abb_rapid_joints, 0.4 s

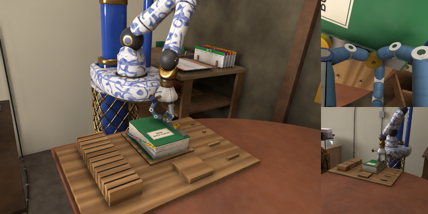R joints -43 41 -48 136 68 32 126, 374 1 88, 0 0 -100, -99 13 0, 21, tips 0 -19 131, 16 4 131, -11 17 132. Torso joints 549. Base. Camera 1111 -516 524, -77 51 -39, 53 84 6
MoveAbsJ [-42.8,41.3,-47.7,136.0,68.1,31.9,126.2], vmax, fine, tool0;
g_MoveTo 20.6;
Set_thumb [0.0,-18.9,131.1];
Set_index [15.8,3.9,131.2];
Set_middle [-10.8,16.6,131.6];
Set_torso [549.2];
Set_base [0.0,0.0,0.0];

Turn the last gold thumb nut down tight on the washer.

MoveAbsJ [-43.1,41.5,-47.8,135.7,67.9,32.2,126.9], vmax, fine, tool0;
g_MoveTo 26.2;
Set_thumb [0.0,-22.8,131.3];
Set_index [17.7,6.4,131.7];
Set_middle [-13.6,17.7,131.9];
Set_base [0.2,0.1,0.0];
